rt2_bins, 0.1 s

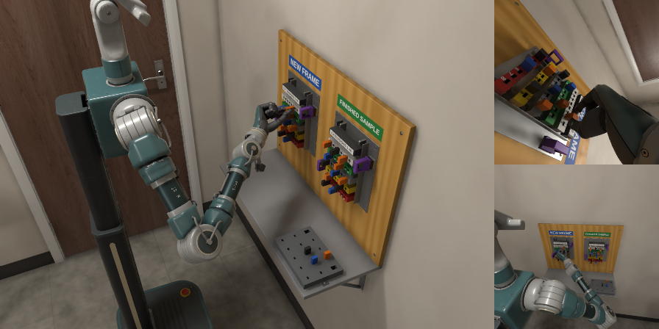R 543 -55 1221, 96 6 28, -6 100 1, 0, tips 15 35 124, 16 56 125, 7 45 63, -10 42 56, -22 42 51. Base. Camera 10 -1183 1974, 26 74 -62, 94 -35 -3

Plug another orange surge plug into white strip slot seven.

0 128 128 128 128 128 128 255 128 128 128 128 128 128 128 128 128 128 128 128 128 128 128 128 128 128
